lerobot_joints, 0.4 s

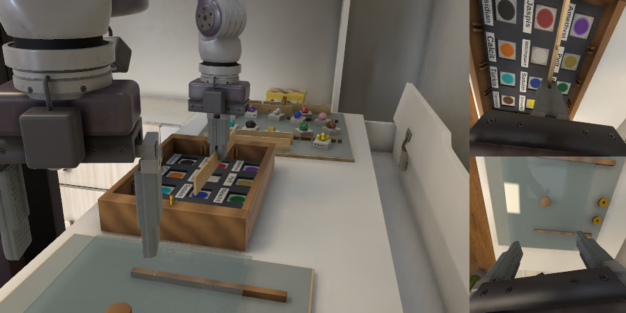R joints 46 42 27 89 0 22 28, 341 -480 172, 0 0 -100, 96 27 0, 94. L joints -40 52 31 87 11 9 -60, 344 -60 91, 0 -4 -100, 100 0 0, 3. Torso joints 827. Base. Camera 519 -747 361, -19 91 -37, 98 22 2
{"right_j1.pos": 46.1, "right_j2.pos": 42.1, "right_j3.pos": 26.5, "right_j4.pos": 89.0, "right_j5.pos": 0.4, "right_j6.pos": 22.1, "right_j7.pos": 27.9, "right_grip.pos": 100, "left_j1.pos": -40.1, "left_j2.pos": 51.9, "left_j3.pos": 30.6, "left_j4.pos": 87.1, "left_j5.pos": 10.6, "left_j6.pos": 9.0, "left_j7.pos": -60.4, "left_grip.pos": 3, "t1.pos": 827.0, "forward.pos": 0.0, "left.pos": 0.0, "turn_left.pos": 0.0}

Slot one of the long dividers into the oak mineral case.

{"right_j1.pos": 46.1, "right_j2.pos": 42.1, "right_j3.pos": 26.5, "right_j4.pos": 89.0, "right_j5.pos": 0.4, "right_j6.pos": 22.1, "right_j7.pos": 27.9, "right_grip.pos": 100, "left_j1.pos": -39.8, "left_j2.pos": 53.2, "left_j3.pos": 31.4, "left_j4.pos": 85.5, "left_j5.pos": 12.7, "left_j6.pos": 8.5, "left_j7.pos": -62.9, "left_grip.pos": 0, "t1.pos": 827.0, "forward.pos": -0.2, "left.pos": 0.1, "turn_left.pos": 0.0}
